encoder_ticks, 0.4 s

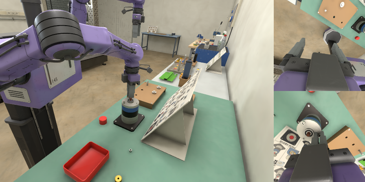R joints 119 4 66 89 97 85 15, 444 63 136, 0 0 -100, -56 83 0, 9. L joints 170 -11 -44 94 48 -105 -11, 392 436 385, 0 0 -100, 0 -100 0, 94. Torso joints 740. Base. Camera 562 -557 488, -12 88 -46, 98 17 7
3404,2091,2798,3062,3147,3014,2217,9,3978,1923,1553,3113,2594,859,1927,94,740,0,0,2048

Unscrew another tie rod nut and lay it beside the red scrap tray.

3390,2096,2812,3061,3126,3025,1517,0,3977,1924,1552,3112,2594,859,1927,94,740,0,0,2048
